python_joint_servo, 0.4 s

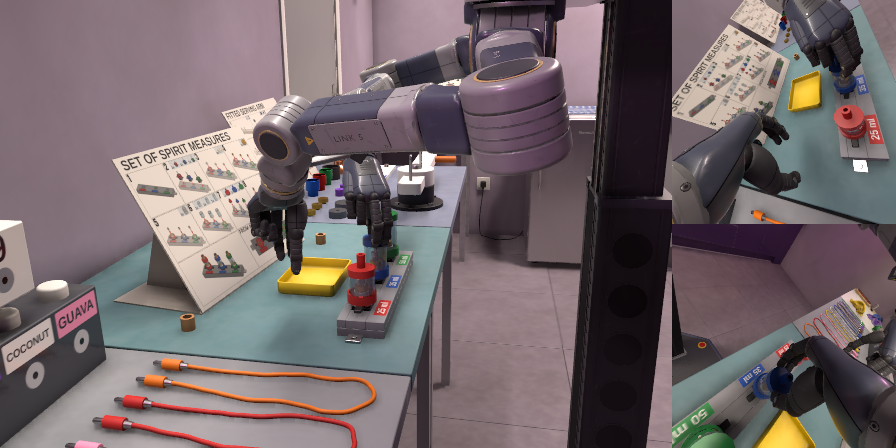R joints 18 73 -100 101 93 -52 -37, 298 80 113, 0 0 -100, -40 92 0, 36, tips 14 21 124, 24 71 125, 6 72 125, -10 43 56, -22 42 51. L joints 86 79 -101 107 102 -55 -47, 393 269 133, 0 0 -100, -50 87 0, 52, tips 15 -13 124, 23 -80 125, 6 -80 125, -10 -41 66, -22 -39 59. Torso joints 658. Base. Camera 98 1115 447, 24 -93 -28, -97 -24 -4
right.servo_j([0.316, 1.281, -1.739, 1.758, 1.624, -0.915, -0.643])
right.gripper.move(0.036)
right.move_thumb(0.014, 0.021, 0.124)
right.move_index(0.024, 0.071, 0.125)
right.move_middle(0.006, 0.072, 0.125)
right.move_ring(-0.010, 0.043, 0.056)
right.move_little(-0.022, 0.042, 0.051)
left.servo_j([1.506, 1.374, -1.763, 1.867, 1.783, -0.963, -0.823])
left.gripper.move(0.052)
left.move_thumb(0.015, -0.013, 0.124)
left.move_index(0.023, -0.080, 0.125)
left.move_middle(0.006, -0.080, 0.125)
left.move_ring(-0.010, -0.041, 0.066)
left.move_little(-0.022, -0.039, 0.059)
torso.move(0.658)
base.move(0.000, 0.000, 0.000)

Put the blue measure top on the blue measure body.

right.servo_j([0.375, 1.255, -1.810, 1.964, 1.040, -0.849, 0.235])
right.gripper.move(0.021)
right.move_thumb(0.017, 0.037, 0.121)
right.move_index(0.023, 0.063, 0.124)
right.move_middle(0.006, 0.063, 0.123)
right.move_ring(-0.011, 0.043, 0.055)
right.move_little(-0.021, 0.042, 0.051)
left.move_thumb(0.016, -0.013, 0.124)
left.move_index(0.024, -0.080, 0.125)
left.move_middle(0.006, -0.081, 0.125)
left.move_little(-0.021, -0.040, 0.059)
